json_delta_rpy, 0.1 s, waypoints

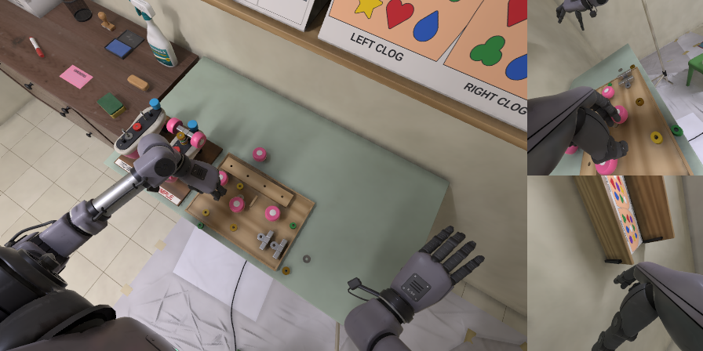R 444 -255 299, 75 -49 -44, 58 16 80, 96, tips 15 -12 123, 26 105 124, 5 106 125, -16 106 122, -40 102 103. L 315 300 107, -1 0 -100, -28 96 0, 34, tips 15 -22 124, 23 -71 126, 5 -72 126, -11 -40 66, -27 -38 59. Base. Head 33 69. Camera 207 30 869, 30 20 -93, 54 -84 0

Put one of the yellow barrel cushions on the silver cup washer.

{"right": {"position": {"x": -0.6, "y": 0.8, "z": -0.2}, "rotation": {"roll": 0.3, "pitch": 0.1, "yaw": -0.2}, "middle": {"middle_x": 0.0, "middle_y": -0.1, "middle_z": 0.0}, "ring": {"ring_x": 0.0, "ring_y": -0.1, "ring_z": 0.0}}, "left": {"position": {"x": -39.0, "y": -0.5, "z": -45.0}, "rotation": {"roll": -0.1, "pitch": -0.5, "yaw": 12.0}, "grip": 0.35, "thumb": {"thumb_x": 0.2, "thumb_y": -1.0, "thumb_z": -0.4}, "index": {"index_x": 0.1, "index_y": -0.8, "index_z": 0.2}, "middle": {"middle_x": 0.0, "middle_y": 0.5, "middle_z": -0.9}, "ring": {"ring_x": 0.0, "ring_y": 0.0, "ring_z": 0.3}, "little": {"little_x": -0.1, "little_y": -0.1, "little_z": -0.2}}, "base": {"forward": -0.4, "left": -0.5, "turn_left": 0.0}, "head": {"pan": -0.2, "tilt": 0.0}}
